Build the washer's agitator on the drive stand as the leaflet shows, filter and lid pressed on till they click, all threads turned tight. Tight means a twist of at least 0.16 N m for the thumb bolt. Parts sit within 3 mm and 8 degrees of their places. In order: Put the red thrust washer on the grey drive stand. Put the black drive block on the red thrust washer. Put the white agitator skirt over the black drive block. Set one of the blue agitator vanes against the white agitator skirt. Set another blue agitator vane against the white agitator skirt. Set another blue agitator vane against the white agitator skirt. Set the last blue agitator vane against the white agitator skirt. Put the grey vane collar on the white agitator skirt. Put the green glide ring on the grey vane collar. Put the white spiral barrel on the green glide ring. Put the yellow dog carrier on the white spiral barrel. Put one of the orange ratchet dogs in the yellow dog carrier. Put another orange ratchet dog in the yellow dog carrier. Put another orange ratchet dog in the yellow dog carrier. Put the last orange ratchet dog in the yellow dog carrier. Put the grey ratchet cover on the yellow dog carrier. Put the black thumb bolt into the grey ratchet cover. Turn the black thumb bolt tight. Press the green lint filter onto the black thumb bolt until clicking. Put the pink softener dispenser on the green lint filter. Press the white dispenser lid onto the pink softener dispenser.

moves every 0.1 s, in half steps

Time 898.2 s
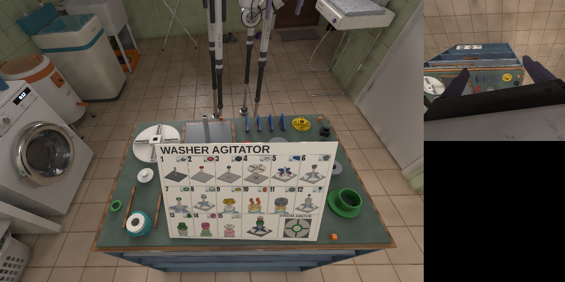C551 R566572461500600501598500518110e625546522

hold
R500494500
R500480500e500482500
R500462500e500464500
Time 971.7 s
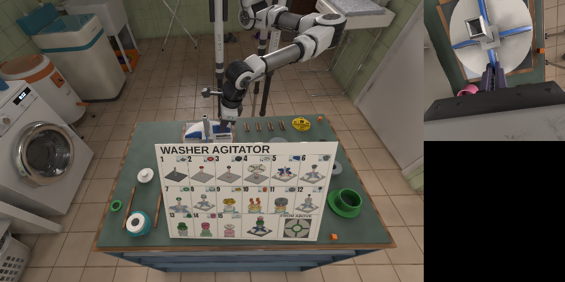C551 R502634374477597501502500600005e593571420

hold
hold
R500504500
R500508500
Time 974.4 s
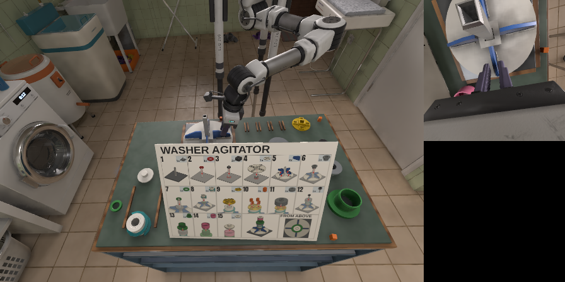C551 R503638374476597501501500600017e595573421

R555474472501488512500
R574494459500482518540
R587506450499480521540
R594512446497478523540
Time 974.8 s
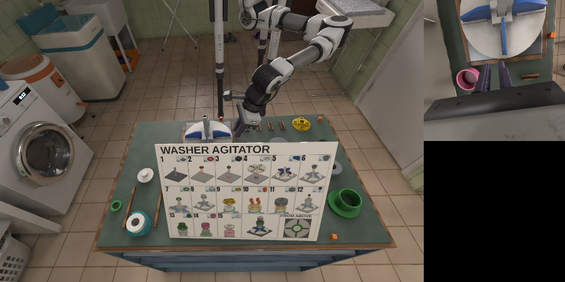C551 R515633368467594498492499600017e605576429

R598510445497478521540
R600508447495478520540
R601506449495480520536
R601504451494482518500
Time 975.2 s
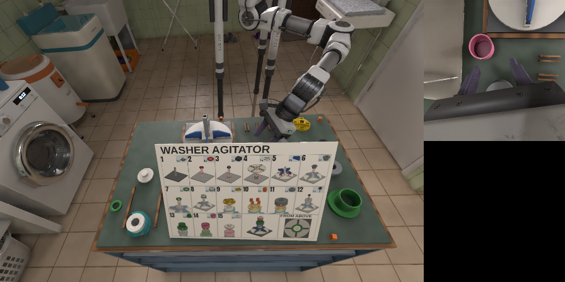C551 R537635356452587488476500597068e614585439

R603502450496482517500
R604500452496484515500
R605498456494484516500
R605496458493484514500
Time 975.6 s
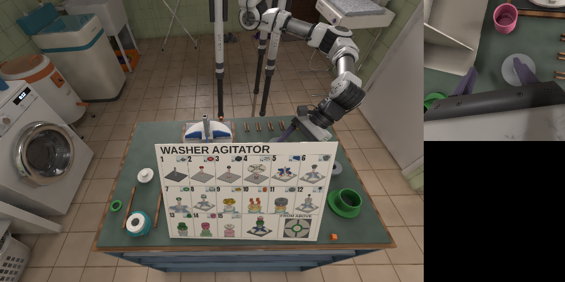C551 R558635346444580480465499594076e618591444

R607494459495484512500
R608496463494488510500
R610498469494488510500
R608504478494490510500
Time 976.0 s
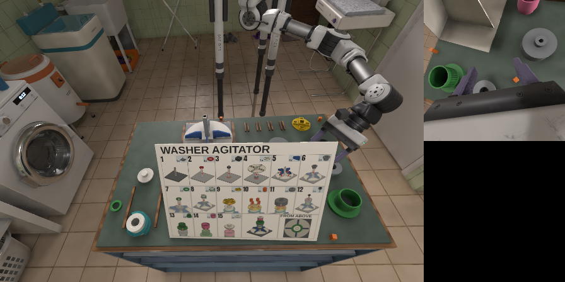C551 R581635338440575471456500590076e618594446

R601510492496490507500
R581518503497492505500
R556518509499496502500
R531514507
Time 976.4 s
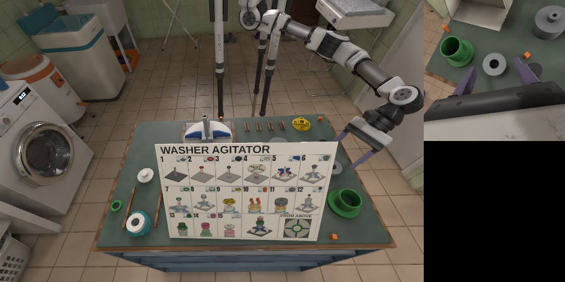C551 R597637338439571466452500587076e618596447

hold
R502502501
hold
hold
hold
